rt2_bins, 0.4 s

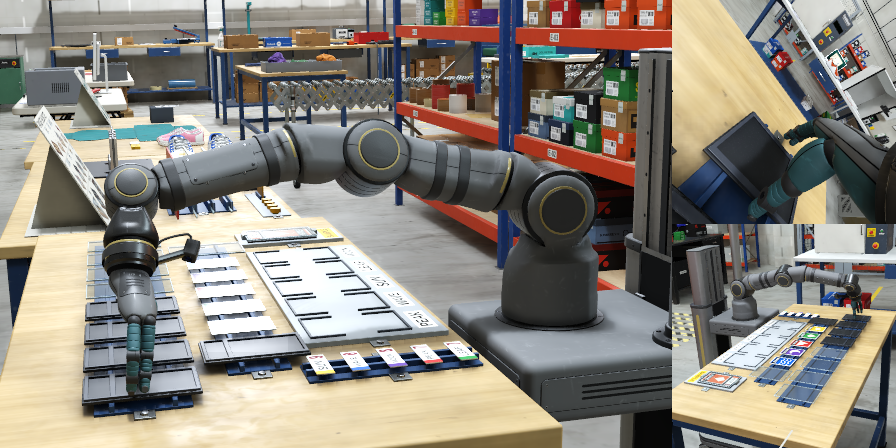R 630 124 25, 11 2 -99, 1 100 2, 81, tips 13 -10 103, 18 89 104, 3 90 105. Base. Camera 659 1268 423, -22 -95 -20, -97 23 -2

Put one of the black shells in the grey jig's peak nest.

0 128 128 116 128 128 128 0 128 128 128 128 128 128 128 128 128 128 128 128
